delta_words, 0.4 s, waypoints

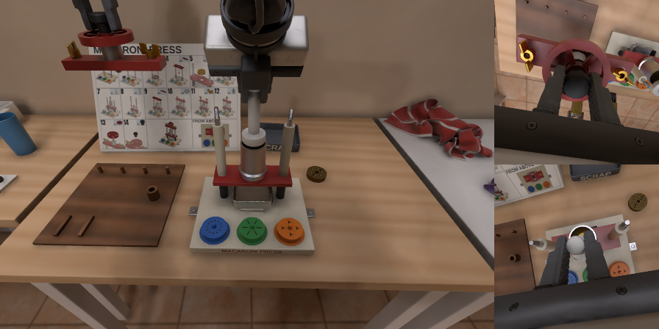R 11 149 349, 1 82 57, 100 0 -2, 18. L -227 62 423, 0 100 0, 100 0 -2, 28. Base. Head 0 40. Camera 1204, 0 64 76, 100 0 0

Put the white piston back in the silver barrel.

R right 1 down 9 away 19 tipaway 0 close 18 L up 2 near 1 ccw 1 close 9 E501500
